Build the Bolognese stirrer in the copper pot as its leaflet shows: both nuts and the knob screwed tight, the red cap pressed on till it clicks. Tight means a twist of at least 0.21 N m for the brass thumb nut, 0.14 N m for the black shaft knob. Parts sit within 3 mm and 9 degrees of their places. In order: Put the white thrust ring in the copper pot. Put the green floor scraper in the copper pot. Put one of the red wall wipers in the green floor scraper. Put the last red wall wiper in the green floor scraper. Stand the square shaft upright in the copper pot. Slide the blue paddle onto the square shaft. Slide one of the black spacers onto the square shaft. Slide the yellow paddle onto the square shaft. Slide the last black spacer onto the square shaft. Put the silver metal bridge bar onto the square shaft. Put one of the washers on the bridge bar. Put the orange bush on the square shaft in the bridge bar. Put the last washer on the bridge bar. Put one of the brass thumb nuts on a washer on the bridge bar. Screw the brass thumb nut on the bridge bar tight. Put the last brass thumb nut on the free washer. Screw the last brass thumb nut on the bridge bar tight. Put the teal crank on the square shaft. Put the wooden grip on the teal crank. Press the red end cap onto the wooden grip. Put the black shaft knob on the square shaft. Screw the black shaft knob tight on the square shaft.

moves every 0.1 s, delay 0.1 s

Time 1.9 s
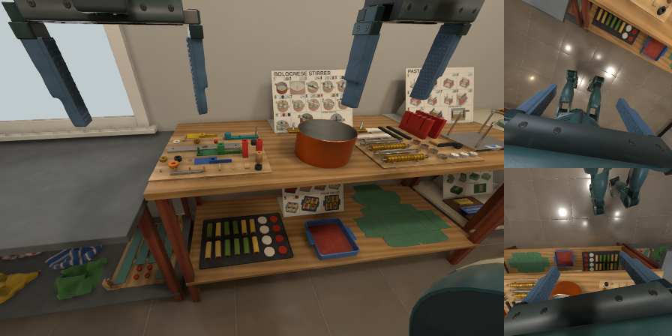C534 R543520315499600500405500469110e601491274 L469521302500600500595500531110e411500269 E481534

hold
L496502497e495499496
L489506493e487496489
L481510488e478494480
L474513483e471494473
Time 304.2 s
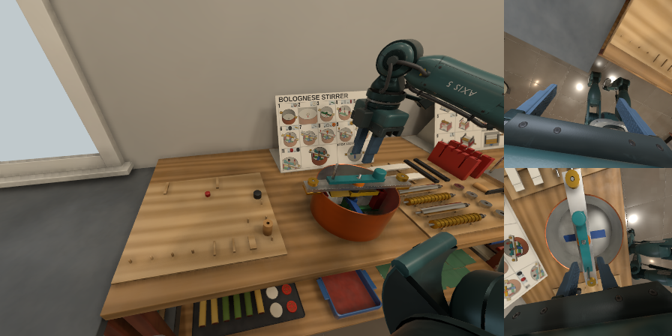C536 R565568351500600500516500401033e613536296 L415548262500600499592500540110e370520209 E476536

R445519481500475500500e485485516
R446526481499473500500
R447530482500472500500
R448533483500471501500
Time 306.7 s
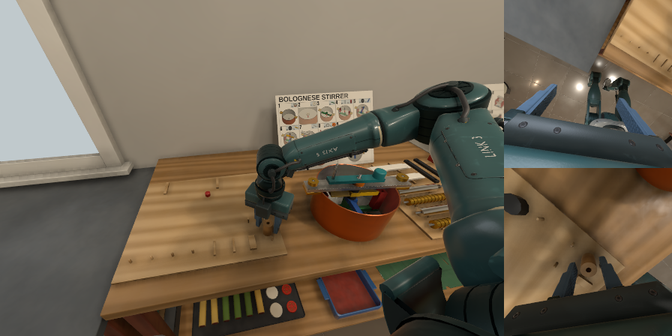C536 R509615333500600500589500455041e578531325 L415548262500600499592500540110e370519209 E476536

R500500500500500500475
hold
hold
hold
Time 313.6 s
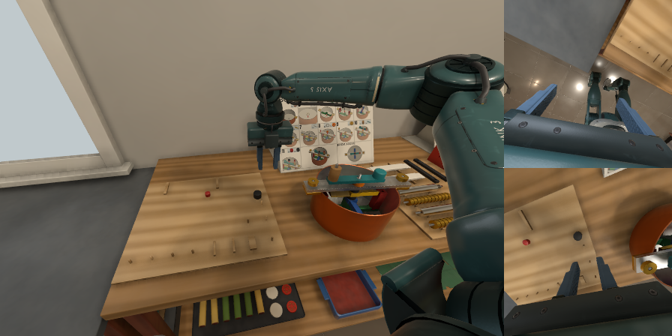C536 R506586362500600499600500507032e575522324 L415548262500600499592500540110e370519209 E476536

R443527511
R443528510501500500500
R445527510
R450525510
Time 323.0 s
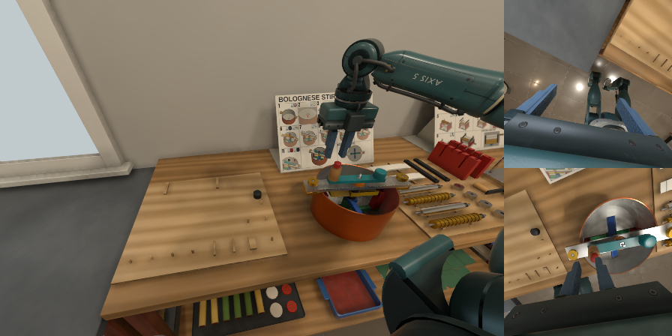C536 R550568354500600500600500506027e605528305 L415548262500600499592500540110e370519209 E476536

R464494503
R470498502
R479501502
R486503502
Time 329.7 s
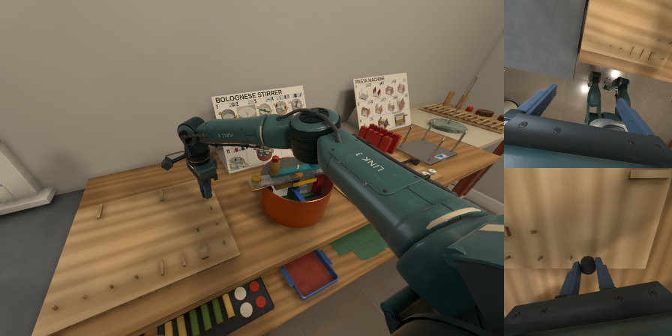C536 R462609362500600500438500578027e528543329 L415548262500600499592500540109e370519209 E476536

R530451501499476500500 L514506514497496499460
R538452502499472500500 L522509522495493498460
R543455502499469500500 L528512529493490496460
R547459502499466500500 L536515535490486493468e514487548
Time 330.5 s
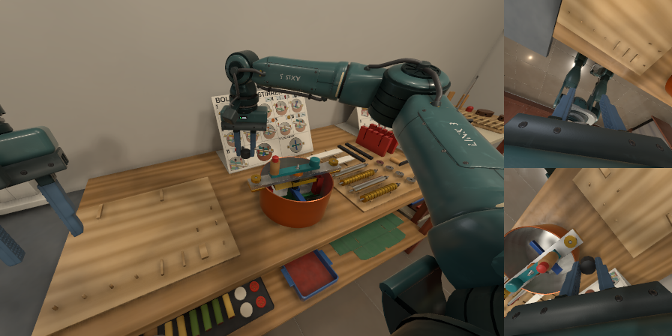C536 R497574364500600500400500503027e561525329 L439557285520595478572501569046e379512238 E476536

R558484503499470500500 L548516546487473481500e516517538
R554495503499475500500 L548516546489472480500
R546505502499480499500 L547515547491472478500
R534515502500485499500 L547514549493471477500
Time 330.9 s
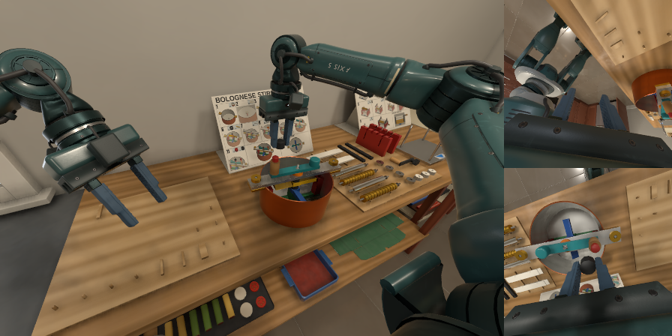C536 R520569365499600500407499463027e579526323 L459564304553581476541501591046e386519255 E476536

R521522501500489500500 L546513551495471476500e507529518
R511522501500494500500 L546512552498472476500
R504517500500497500500 L544513552500473477500
R501509500 L543513552502475479500
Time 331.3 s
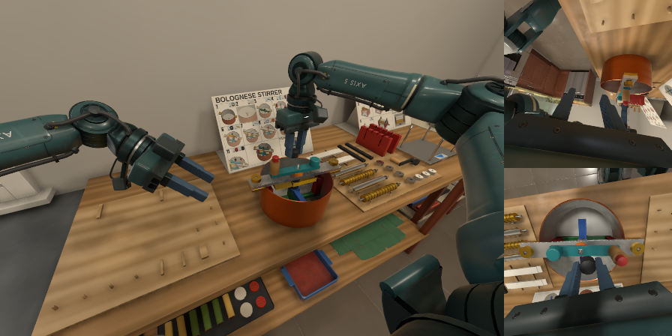C536 R528577366500600500413500451027e587530320 L479570325582557498502501600046e390532264 E476536

L541512551504477481500
L537511546504480484500
L532510540504483487500
L526509533504487491500
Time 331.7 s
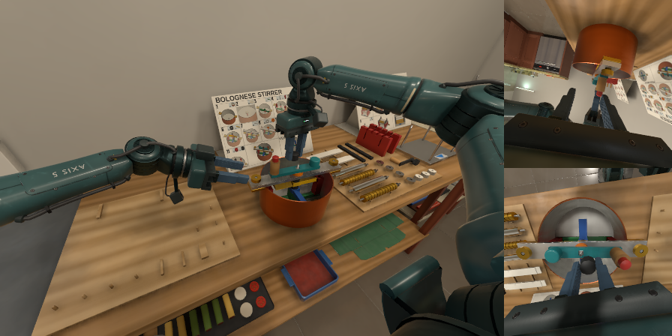C536 R528578366500600500413500450027e588531320 L496576345590535526472501596046e398547272 E476536

L521507527503491494500
L516505520502495496500
L511504513502497497500
L505502507
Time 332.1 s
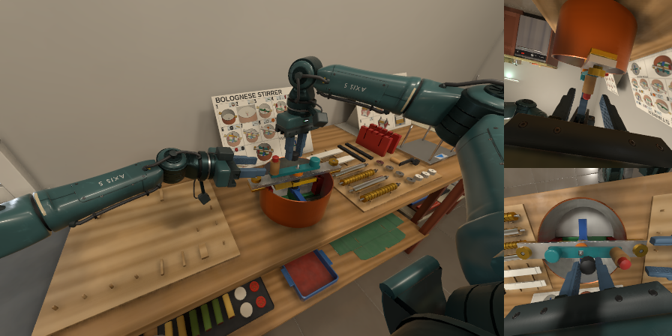C536 R528578366500600500413500450027e588531320 L505578355589527536462501593046e408555277 E476536

hold
hold
L500500500
L501500500
L507502502
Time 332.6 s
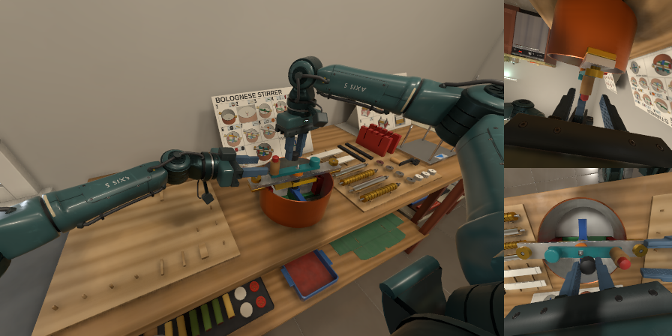C536 R528578366500600500413500450027e588531320 L506579356589526538461500592046e410557278 E476536

L514504504
L520506506
L521507507
L517506506
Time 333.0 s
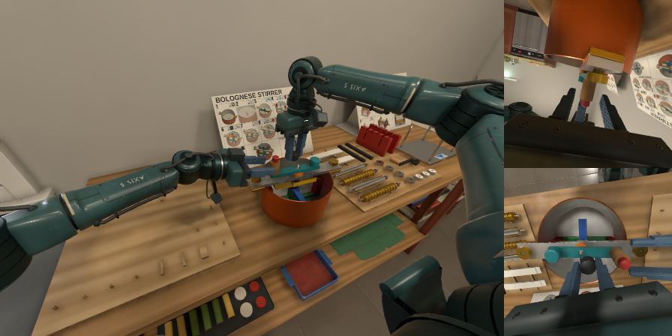C536 R528578366500600500413500450027e588531320 L512581358589526537461500592046e414558279 E476536

L512504505
L506501503
hold
hold
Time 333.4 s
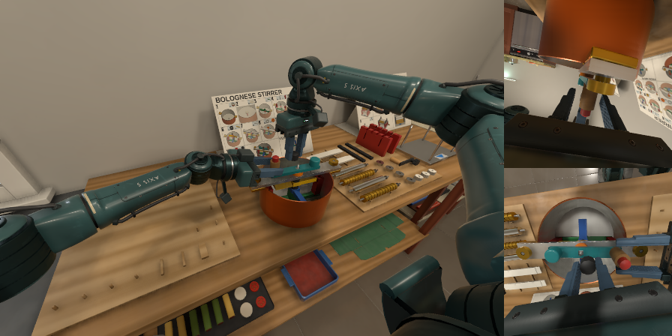C536 R528578366500600500413500450027e588531320 L517582359589526537461500592046e420560281 E476536

L500500500500500500474
hold
hold
hold
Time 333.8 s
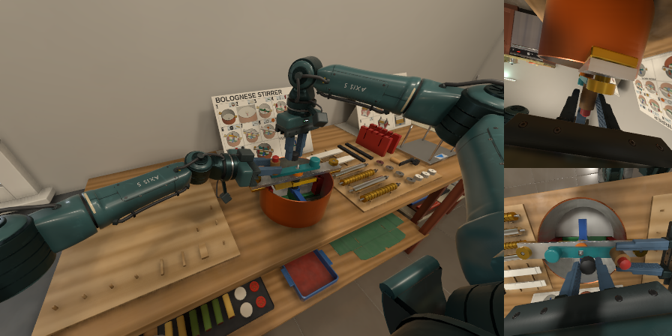C536 R528578366500600500413500450027e588531320 L517582359589526537461500592027e420559281 E476536

hold
hold
L500500500500500500495
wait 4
R504502500
R509504499
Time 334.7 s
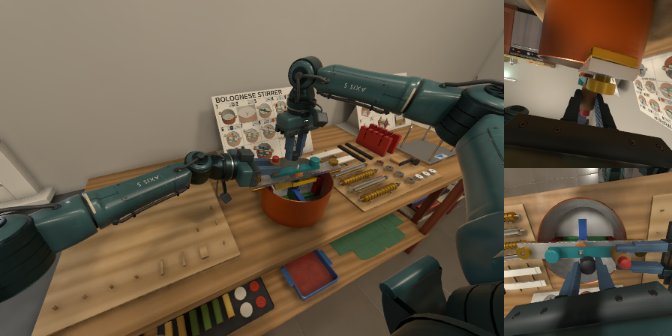C536 R528578366500600500413500450027e588531320 L517582359589526537461500592024e420559281 E476536

R510505498
R509505498
R505507499
R502508500
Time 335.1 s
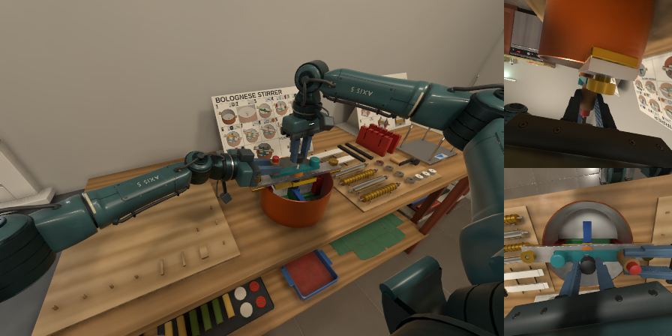C536 R532580365500600500413500450027e591532319 L517582359589526537461500592024e420559281 E476536

R500508500
R500508500
R500508500
R500507500
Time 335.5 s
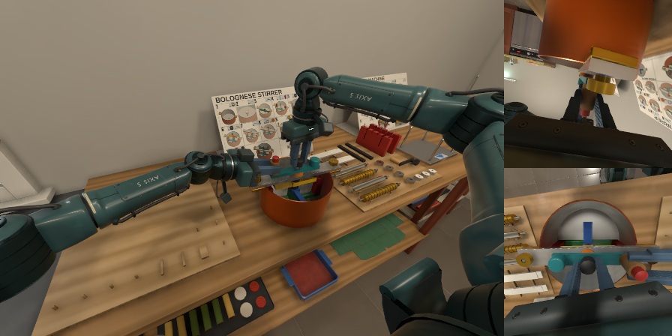C536 R532584365500600500413500450027e591534318 L517582359589526537461500592024e420559281 E476536

hold
hold
hold
R500501500500523499500e499496500
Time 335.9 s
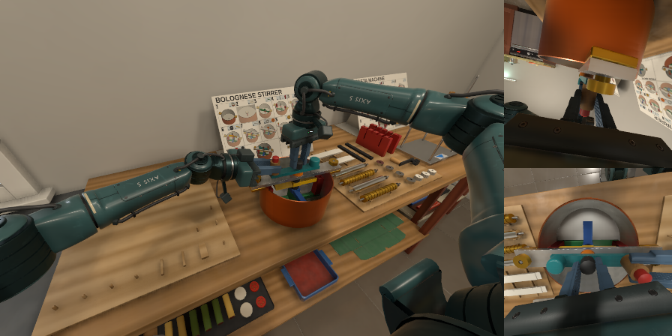C536 R532585365500600500413500450027e591534318 L517582359589526537461500592024e420559281 E476536

R500501500500547499500
R500501500500557499500
R501501500500558500500
R501501500500558500500e499496500
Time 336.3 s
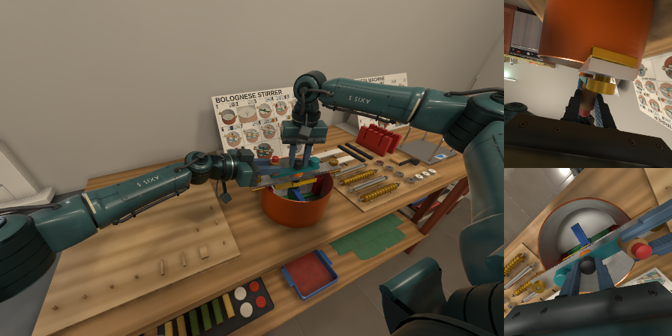C536 R532585365500600500401500511027e591533319 L517582359589526538461500592024e420560281 E476536

R500501500500558500500
R500501500500558500500
R500501500500558500500
R500501500500559500500
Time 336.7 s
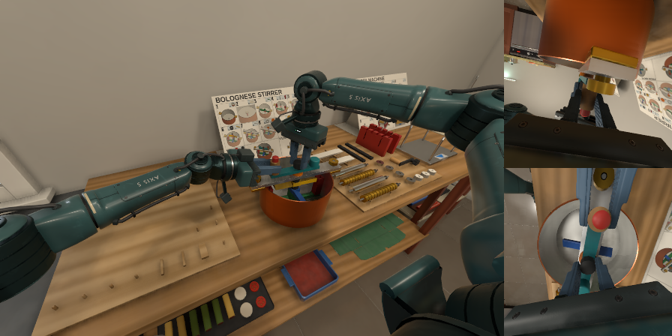C536 R532585365500600500443500582027e591532318 L517582359589526538461500592024e420559281 E476536

R500501500500559500500
R500501501500558500500e499496500
R500501501501558500500
R500501501501558499500
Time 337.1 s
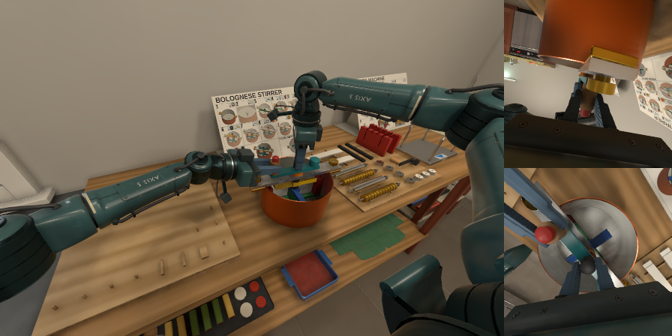C536 R532585365500600499523501597027e591532318 L517582359589526538461500592024e420559281 E476536

R500501500501558499500
R500501501501558499500
R500501501501558499500e500496499
R500501501501558499500
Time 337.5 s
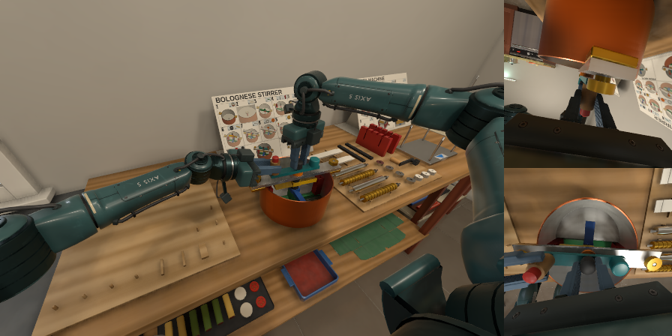C536 R532585365500600499588501547027e591531318 L517582359589526538461500592024e420559281 E476536

R500501501501559499500
R500501501501559499500
R501501501501558499500e500495499
R501501500501558499500
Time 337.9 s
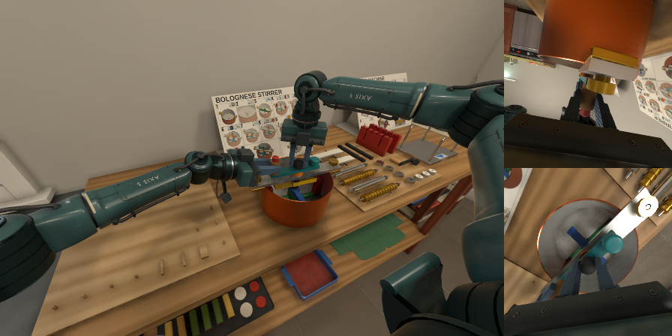C536 R532585365499600499594500465027e591530318 L517582359589526538461500592024e420559281 E476536

R501501500501558499500
R500501500500558499500
R500501501500558499500
R500501500500558499500
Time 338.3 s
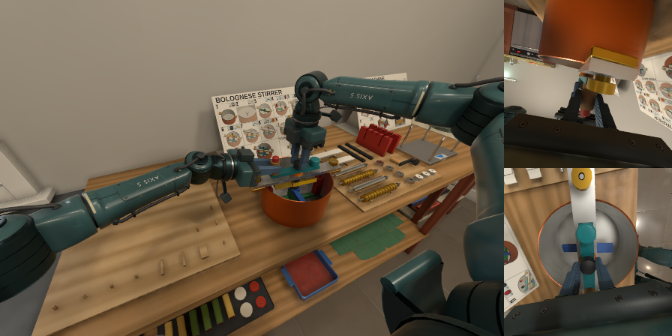C536 R532585365499600500536500407027e591529318 L517582359589526538461500592024e420559281 E476536

R500501500500554499500e499497500
R500501500500535499500
R500501500500514499500
hold
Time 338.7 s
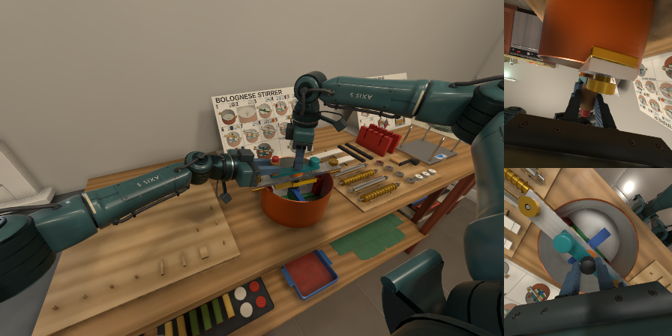C536 R532585365500600500475500403027e591529318 L517582359589526538461500592024e420560281 E476536

R501501500
R501501500500500500515
R501501500500500500509
hold
hold
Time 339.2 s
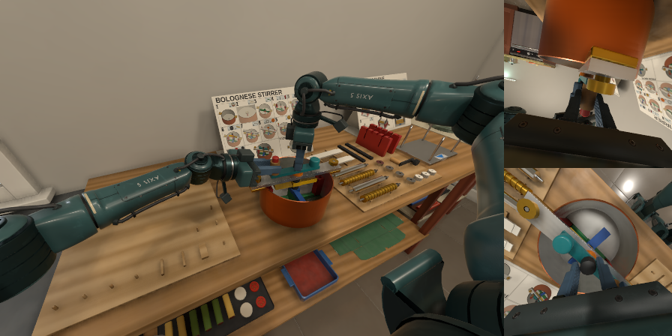C536 R532586365500600500474500403036e591529318 L517582359589526537461500592024e420560281 E476536

R499500500500496500500
R500500500500476500500
R500500501500454500500
R500500501500443500500e500500500
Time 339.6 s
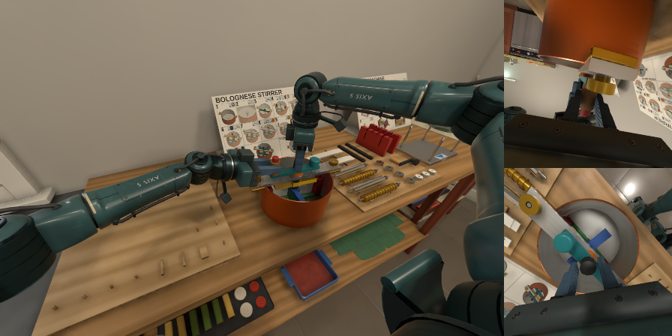C536 R532586365500600500488500401036e591529318 L517582359589526537461500592024e420560281 E476536

R500500500499442500500
R500499499499441500500
R500500500500441501500
R500500500500441501500
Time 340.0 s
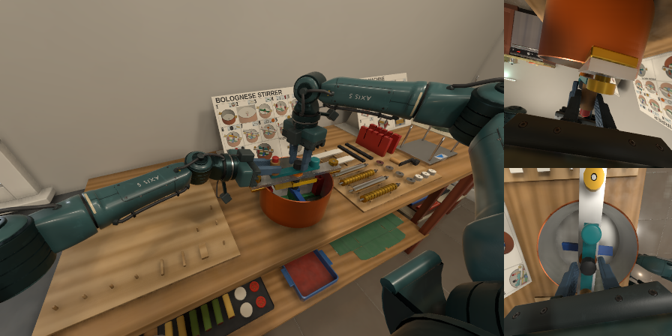C536 R532586365500600500566499424036e591530318 L517582359589526538461500592024e420560281 E476536

R500500500500441500500e500501500
R500500500500441500500
R500500500499441501500
R500500500499441501500e500500500
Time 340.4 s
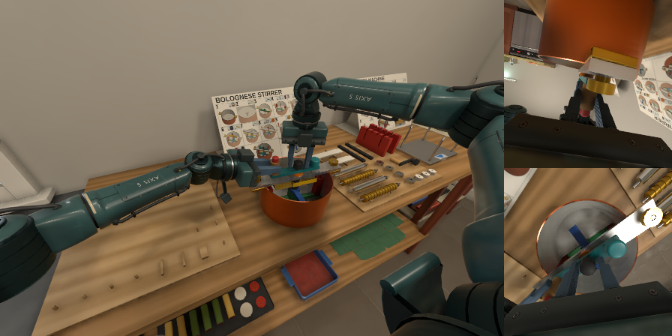C536 R532586365500600500600500500036e591531318 L517582359589525537461500592024e420560281 E476536

R500500501500441500500
R500500500500441500500
R500501500500441500500
R500500500499441501500
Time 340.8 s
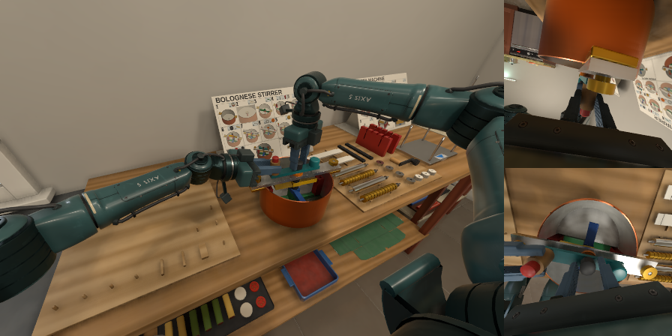C536 R532586365500600500565500576036e591531318 L517582359589526537461500592024e420560281 E476536

R500500500499441501500e500500500
R500500500500441501500
R500499500500441500500
R500500500500441500500
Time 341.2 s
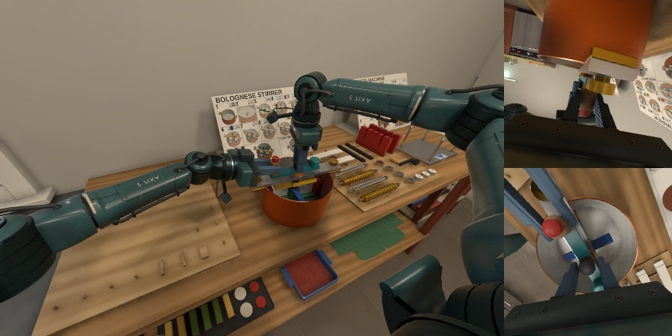C536 R532586365500600500486500599036e591532318 L517582359589526537461500592024e420560281 E476536

R500500500499441500500e500500500
R500501500499441500500
R500500500500445501481
R500500500500465501500
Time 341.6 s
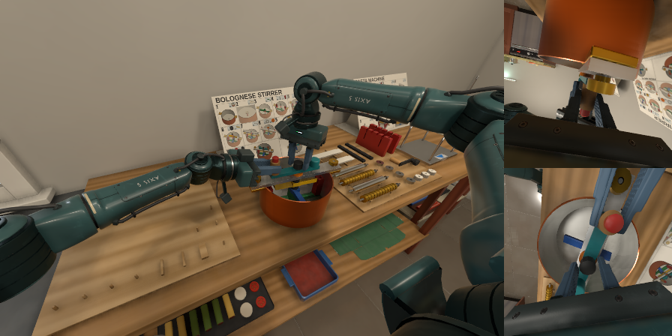C536 R532586365500600500416500554036e591533318 L517582359589526537461500592024e420560281 E476536

R500500500500487500500
hold
R500500500500504500500
R500500500500524500500
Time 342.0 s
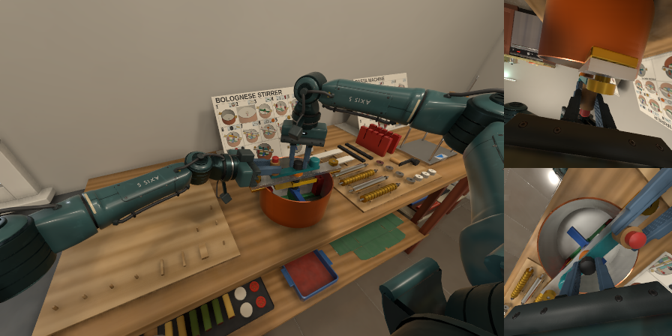C536 R532586365500600500403500525027e591534318 L517582359589526538461500592024e420560281 E476536

R500500500500546500500e499496500
R500500500500557499500
R500500500500559499500
R500500500501559500500
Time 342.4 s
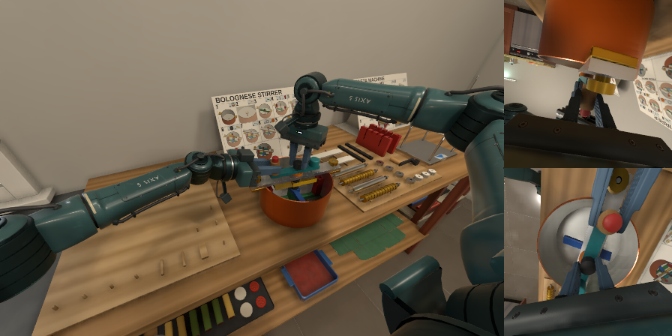C536 R532586365500600500431500572027e591533318 L517582359589526538461500592024e420560281 E476536

R500500500501559500500
R500500501500559499500e499497500
R500500501500559499500
R500500501501559499500
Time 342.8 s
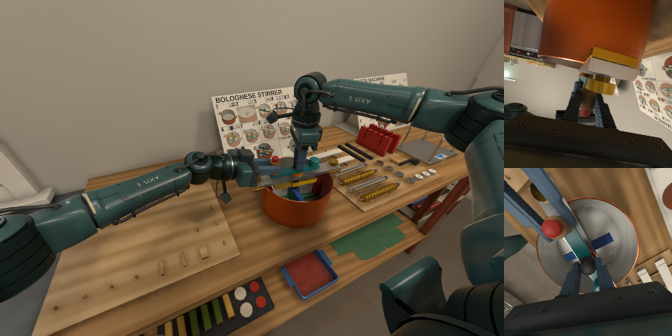C536 R532586365500600499509501600027e591532318 L516582359589526538461500592024e420560281 E476536

R500500500501559499500e500496499
R501500500501559499500
R501500500501559499500
R501500500501560499500
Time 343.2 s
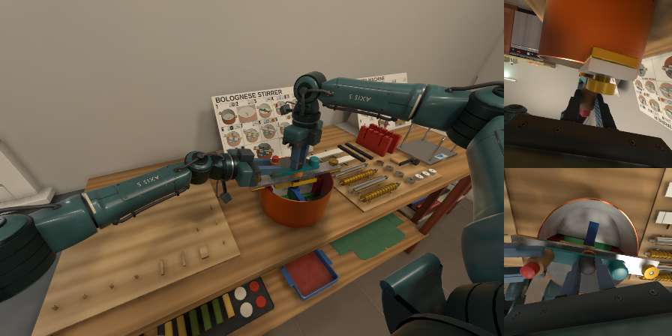C536 R532586365500600499581500559027e591531318 L517582359589525538461500592024e420559281 E476536

R500500500501560499500
R500500500501559499500e499495500
R501500501500559499500
R501500500500559499500
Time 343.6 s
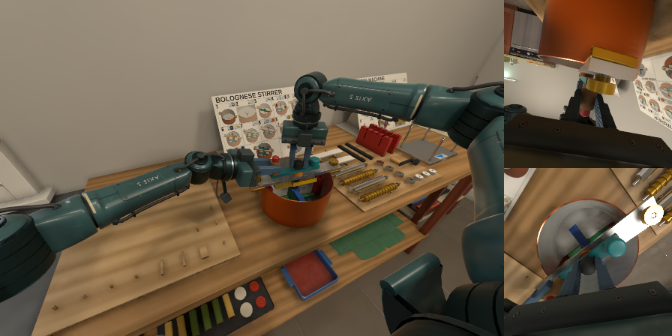C536 R532586365499600500597500476027e591531318 L517582359589526537461500592024e420559281 E476536

R501500500500559499500
R500500500500559499500
R500500500500559499500e498495500
R500500500500559499500
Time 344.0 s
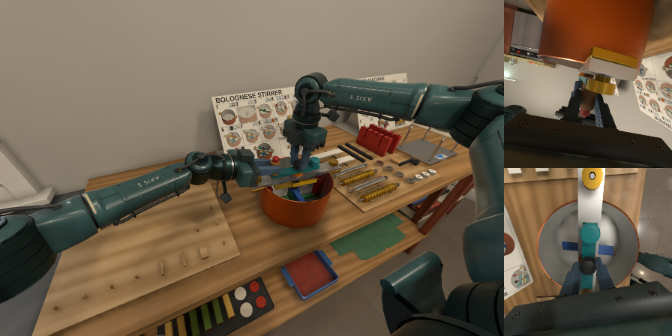C536 R532586365499600500546500411027e591530318 L517582359589526537461500592024e420560281 E476536

R500500500500555499500
R500500500500536499500
hold
hold
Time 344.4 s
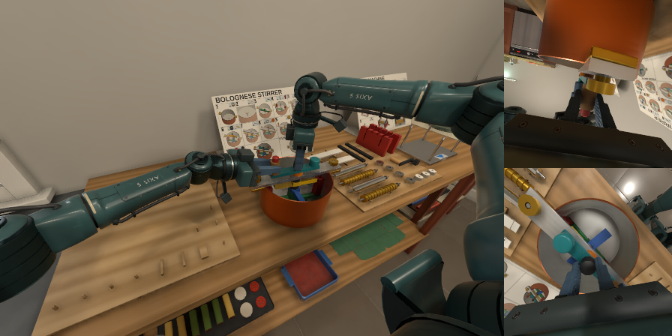C536 R532586365499600500475500403027e591529318 L517582359589526538461500592024e420559281 E476536

hold
R500500500500500500515
R500500500500500500509
hold
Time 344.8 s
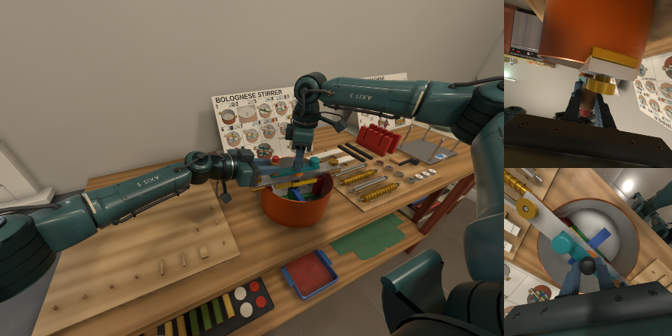C536 R532586365499600500474500404032e591529318 L517582359589526537461500592024e420559281 E476536

hold
R500500500500487500500
R500500500500465500500
R501500500500448500500e500500500
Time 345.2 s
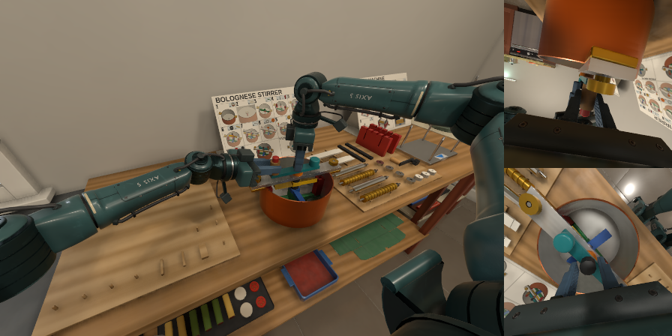C536 R532586365500600500487500401036e591529318 L517582359589526537461500592024e420559281 E476536

R500500500500442500500
R500499500500441500500
R500500500500441500500
R500500500499441500500e500501500
